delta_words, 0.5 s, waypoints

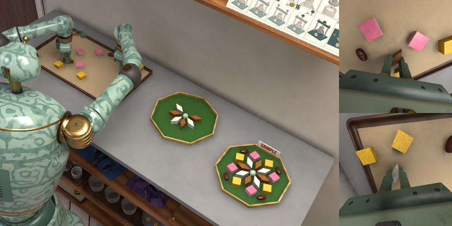R -115 1352 1491, 0 100 -1, -45 0 -89, 19. L -392 1353 1529, -1 100 0, 13 0 -99, 19. Base. Camera 1377, 6 74 67, 100 -8 0

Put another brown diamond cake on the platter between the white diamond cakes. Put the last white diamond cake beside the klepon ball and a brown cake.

R right 3 up 50 near 1 ccw 3 close 3 L left 2 up 51 away 1 cw 2 close 3 B500500500
